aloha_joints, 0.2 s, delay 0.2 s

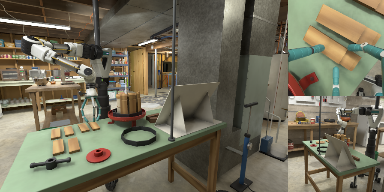R joints 79 91 -109 122 -127 62 74, 346 -445 34, 22 -20 -95, -83 47 -29, 57, tips 0 -35 200, 30 17 199, -30 17 199. Torso joints 383. Base. Camera 1052 -1045 342, -47 86 -18, 88 48 -1
[1.384, 1.583, -1.898, 2.137, -2.221, 1.082, 1.300, 0.32, 0.000, -0.035, 0.200, 0.030, 0.017, 0.199, -0.030, 0.017, 0.199, 0.383, 0.000, 0.000, 0.000]

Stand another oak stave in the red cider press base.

[1.359, 1.553, -1.911, 2.099, -2.241, 1.045, 1.318, 0.29, 0.000, -0.030, 0.200, 0.027, 0.016, 0.199, -0.027, 0.016, 0.199, 0.383, 0.000, 0.000, 0.000]
